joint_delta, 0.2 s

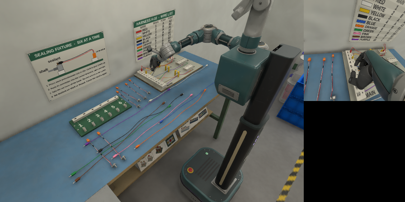R joints 90 15 -97 98 46 -87 128, 589 89 941, 20 29 -94, 83 -56 1, 9, tips 18 30 106, 18 64 107, 6 44 74, -10 41 66, -22 39 59. Torso joints 661. Base. Camera -233 841 1608, 56 -51 -65, -68 -73 -1

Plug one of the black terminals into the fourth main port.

R496427512453521474479501t500500500i500500500m499500499r500500500l501500499 B500500500
